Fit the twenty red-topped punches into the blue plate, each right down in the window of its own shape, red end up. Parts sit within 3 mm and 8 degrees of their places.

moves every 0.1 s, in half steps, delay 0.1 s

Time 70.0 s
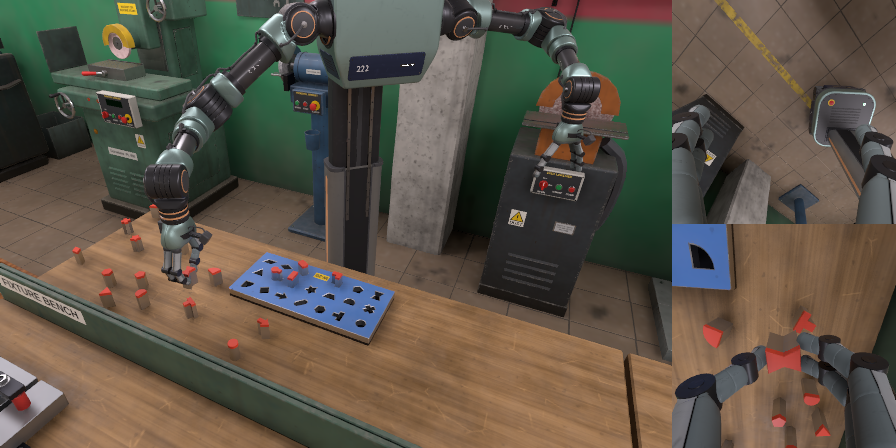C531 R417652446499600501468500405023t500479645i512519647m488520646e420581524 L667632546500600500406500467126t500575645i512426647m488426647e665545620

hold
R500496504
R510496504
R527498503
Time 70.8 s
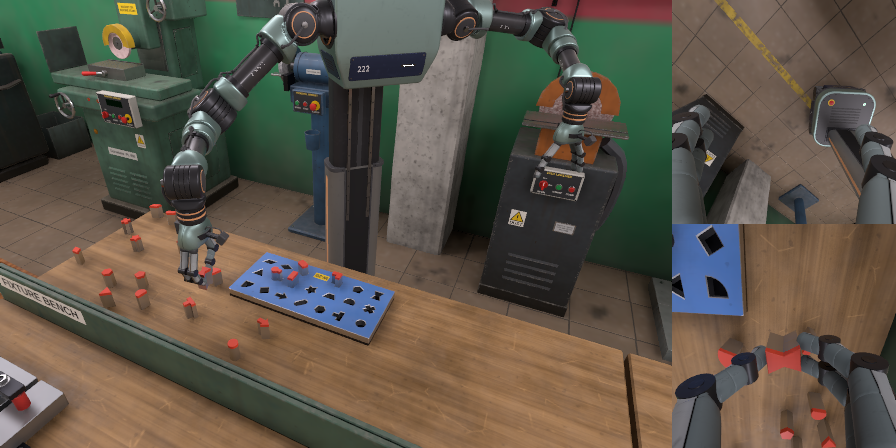C531 R432653447499600501466500406023t500479645i512519647m488520646e425587525 L667632546500600500406500467126t500575645i512426647m488426647e665544620

R627496509498504499500
R628496507498506499500
R630498508
R627498509500504500500
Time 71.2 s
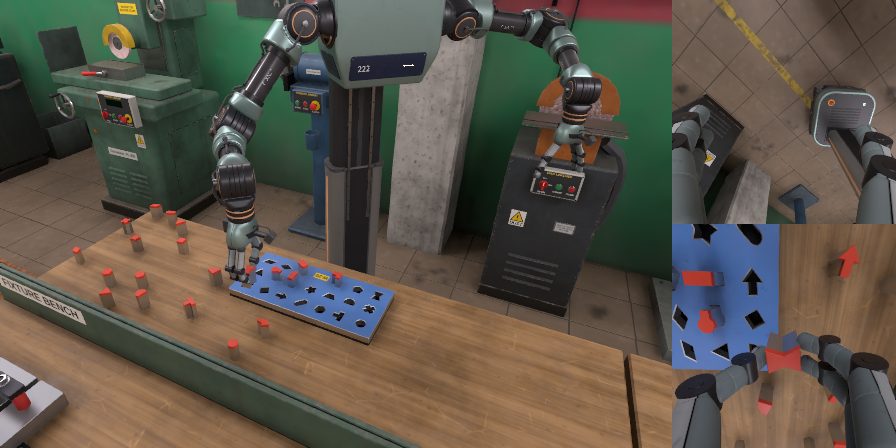C531 R454652448500600500463500407023t500479645i512519647m488520646e435596525 L667632546500600500406500467126t500575645i512426647m488426647e665544620

R627498509500504500500
R628496507500506500500
R630496508501506498500
R628498510499506497500
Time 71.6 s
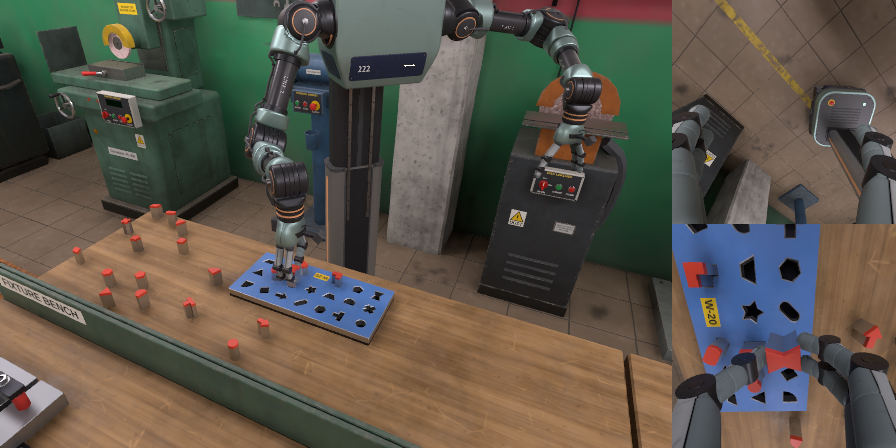C531 R484652449499600500459500409023t500479645i512519647m488520646e463607524 L667632546500600500406500467126t500575645i512426647m488426647e665544620

R627498509498504499500
R627498509500504500500
R622498508500504500500
R616502507498504499500
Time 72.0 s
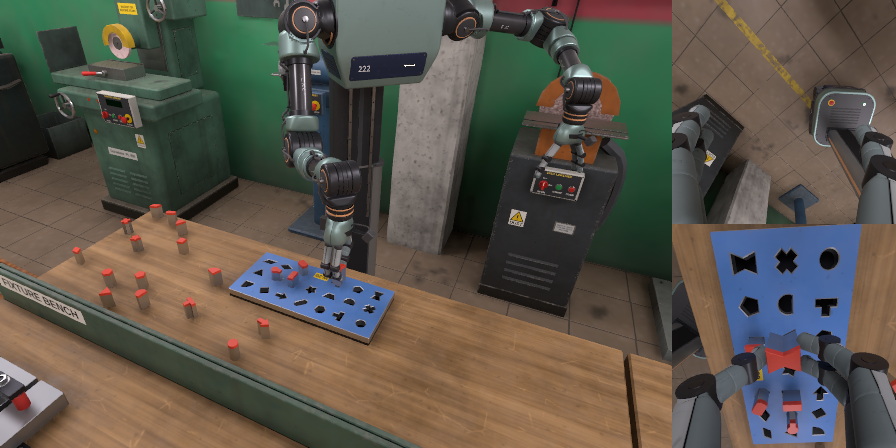C531 R507652451500600500457500410023t500479645i512519647m488520646e482608525 L667632546500600500406500467126t500575645i512426647m488426647e665544620

R586520506498504499500
R553536505
R524538503
R506526501
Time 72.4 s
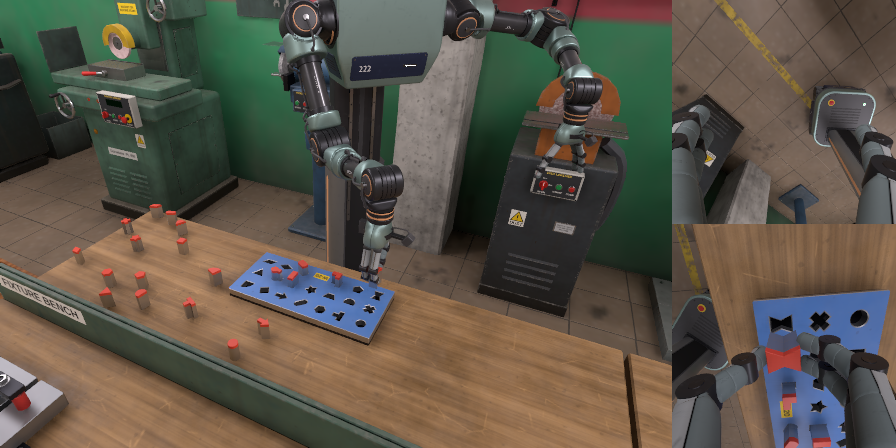C531 R527658452500600500454500411023t500479645i512519647m488520646e498606526 L668632546500600500406500467126t500575645i512426647m488426647e666544620

R497512501
hold
hold
hold
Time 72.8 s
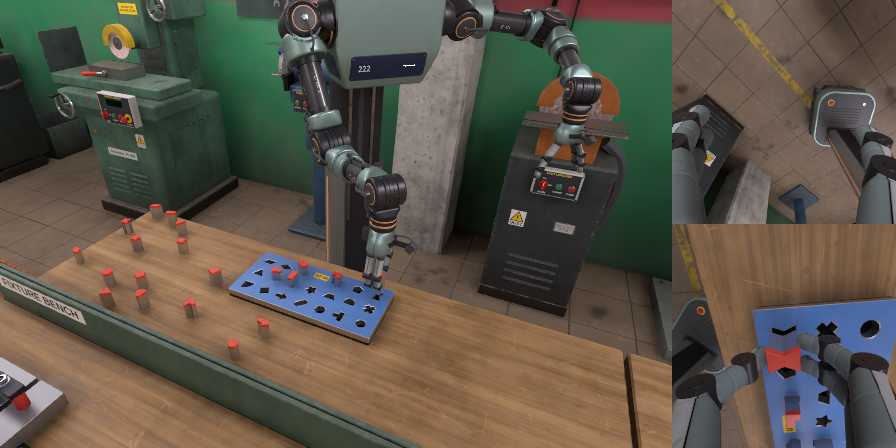C531 R528660452500600499454500411023t500479645i512519647m488520646e498606526 L667632546500600500406500467126t500575645i512426647m488426647e666544620

hold
hold
R493498500
hold
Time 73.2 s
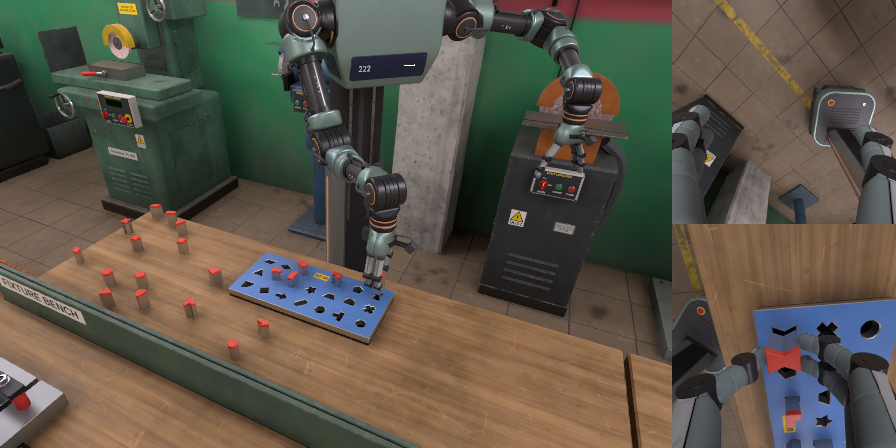C531 R528660452500600499454500411023t500479645i512519647m488520646e498606526 L667632546500600500406500467126t500575645i512426647m488426647e665544620

hold
hold
R499502502
R499506502
R499510502
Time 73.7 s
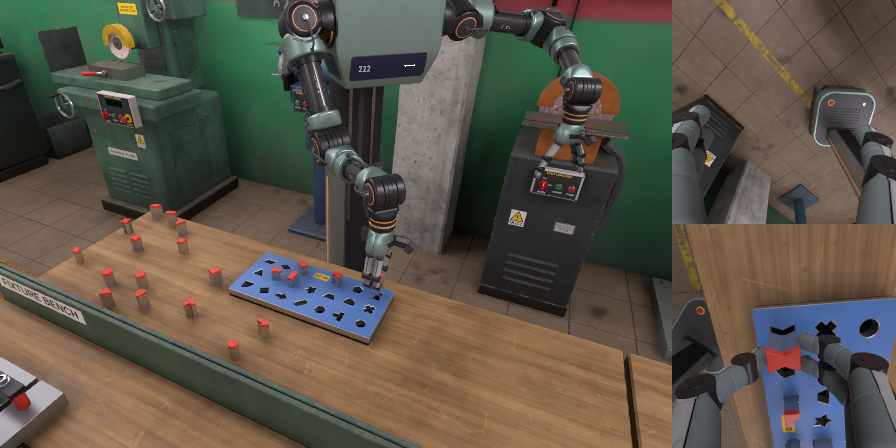C531 R527661452500600499454500411023t500479645i512519647m488520646e498606526 L667632546500600500406500467126t500575645i512426647m488426647e665544620

R497510501499500502500
R497510501m500492497
R499508502
R499508502
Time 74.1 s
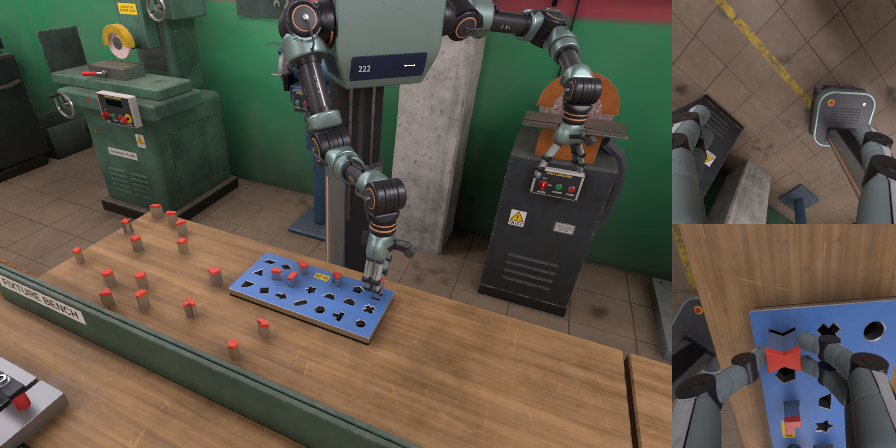C531 R527664452499600499454499411023t500479645i512519647m488520646e498606526 L667632546500600500406500467126t500575645i512426647m488426647e665544620

R497512501
R497514501
R496514502
R497510501 L498496503
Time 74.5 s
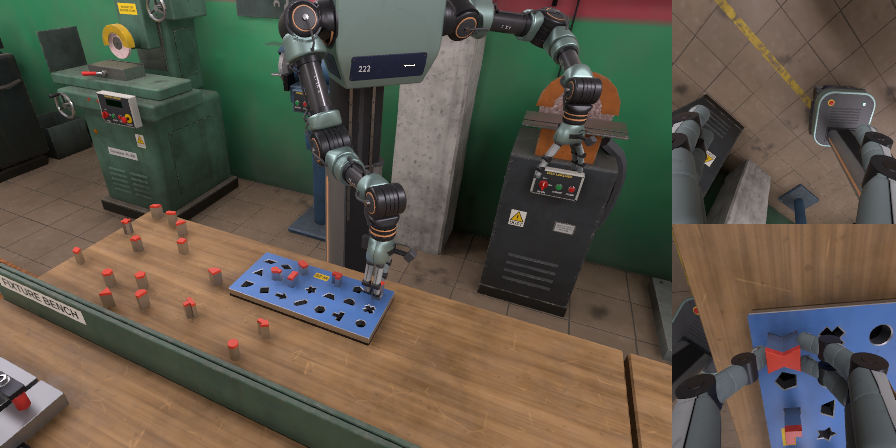C531 R527666452499600499454499411023t500479645i512519647m488520646e498606526 L667632546500600500406500467126t500575645i512426647m488426647e665544620

R497506501
hold
hold
R497500501t500505499i500496499m500496499
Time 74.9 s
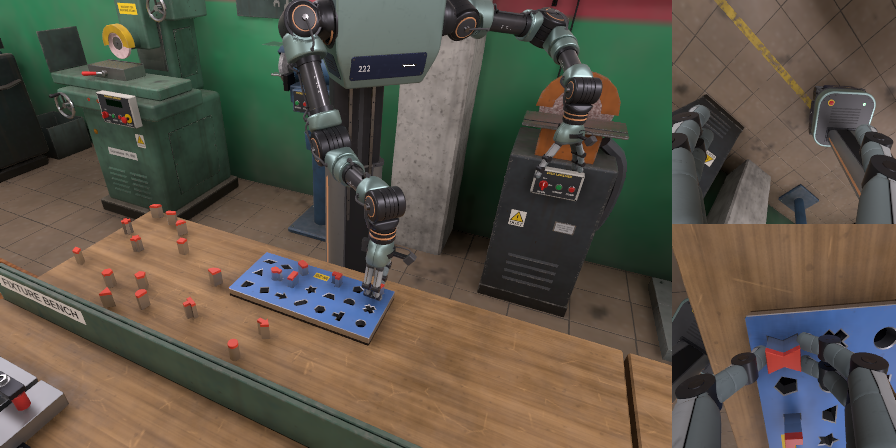C531 R527668451499600499454499411023t500479645i512519647m488520646e497606526 L668632546500600500406500467126t500575645i512426647m488426647e665545620

Rt500499500i500499500m500499500
Rt500498500i500502500m500502500
Rt500497500i500503500m500503500
hold
Ri500502500
R498498503i500502500
Ri500502500m500501500
